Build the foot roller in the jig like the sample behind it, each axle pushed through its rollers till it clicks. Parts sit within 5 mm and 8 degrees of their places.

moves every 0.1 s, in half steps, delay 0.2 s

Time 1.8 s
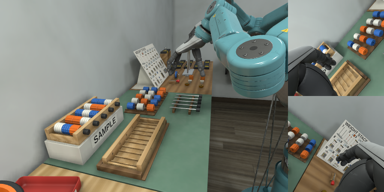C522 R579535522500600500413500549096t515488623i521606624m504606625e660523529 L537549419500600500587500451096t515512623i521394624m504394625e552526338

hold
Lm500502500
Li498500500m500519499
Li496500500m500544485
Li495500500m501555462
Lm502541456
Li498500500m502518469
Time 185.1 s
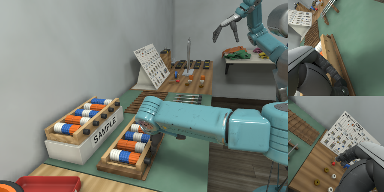C522 R612534518500600500412500548096t515488623i521606624m504606625e672535546 L502604382484599505481502402006t517469624i516440625m507455562e560550318

L479500509t504459478i504540475
L481500507t503458477i498540474
L472498508
L465498510i506540474m500500499
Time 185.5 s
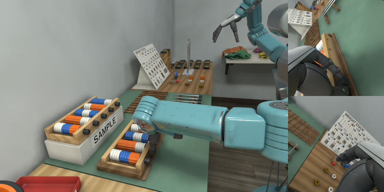C522 R612534518500600500412500548096t515488623i521606624m504606625e672535546 L500604383484599505482502402005t518468624i519441625m507455563e559550319

L467498511
L469500508
L482500503
L496500499
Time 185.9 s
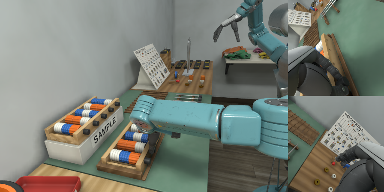C522 R613534518500600500412500548096t515488623i521606624m504606625e672535546 L500604383486599504480502402005t518468624i519441625m507455563e557550321

L507500495
L515498494
L512498495
hold
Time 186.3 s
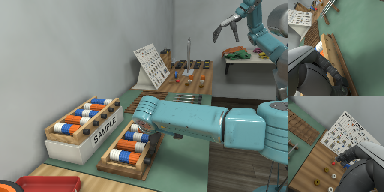C522 R612535519500600500412500548096t515488623i521606624m504606625e672535546 L501604382484599505481502402005t515468624i517441625m507455562e559551319

hold
hold
L503500500t506468485i506533483
Lt502488497i502512496
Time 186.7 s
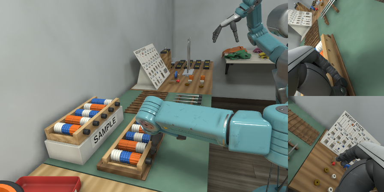C522 R612535519500600500412500548096t515488623i521606624m504606625e672535546 L502604382483598505482502402005t514467624i516440625m507455562e561551317

Lt500501500i500499500
Lt500501500i500499500
L504500498t501502500i500499500
Lt501502500i500499500
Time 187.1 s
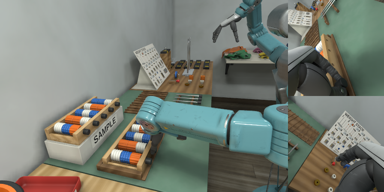C522 R612535519500600500412500548096t515488623i521606624m504606625e672535546 L502604382483598505482502402007t514469624i517439626m507455562e561551317

Lt501506500i500495500m500500502
Lt501507500i500491499m500501506
Li499493499
Lt501502500i499497500m500500506
